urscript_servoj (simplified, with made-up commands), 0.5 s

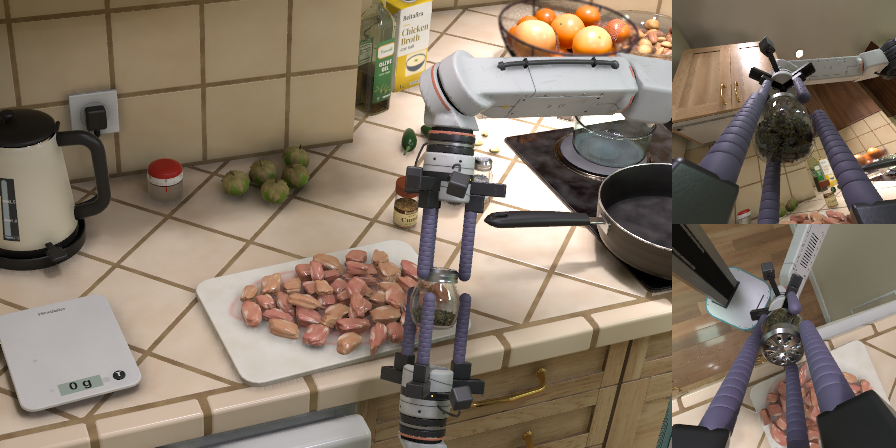R joints 113 71 79 116 -20 -99 92, 472 -211 212, -17 50 -85, 33 84 43, 54. L joints 59 13 75 91 94 -93 -4, 465 -191 178, 17 -51 84, -84 -53 -15, 66. Torso joints 773. Camera 137 965 1102, 32 -76 -56, -91 -41 5
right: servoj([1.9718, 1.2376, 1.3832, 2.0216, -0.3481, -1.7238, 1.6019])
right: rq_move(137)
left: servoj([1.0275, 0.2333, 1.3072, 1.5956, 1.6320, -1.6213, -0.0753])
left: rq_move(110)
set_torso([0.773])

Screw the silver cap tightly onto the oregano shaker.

right: servoj([2.1099, 1.2266, 1.2193, 2.0234, -0.3322, -1.6717, 2.4022])
right: rq_move(159)
left: servoj([1.0351, 0.2286, 1.2988, 1.5993, 1.6548, -1.6325, -0.7350])
left: rq_move(131)
